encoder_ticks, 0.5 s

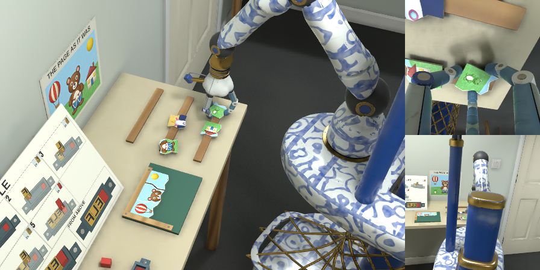R joints -20 33 -10 115 11 32 90, 466 91 17, 1 1 -100, 6 -100 -1, 46, tips 0 -27 146, 28 16 147, -29 16 147. Torso joints 502. Camera -217 1093 1164, 41 -56 -72, -78 -63 5
1816,2428,1938,3362,2173,2407,3068,46,0,-27,146,28,16,147,-29,16,147,502

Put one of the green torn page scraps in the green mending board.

1810,2406,1931,3361,2167,2430,3073,30,0,-26,146,24,13,145,-24,14,145,502
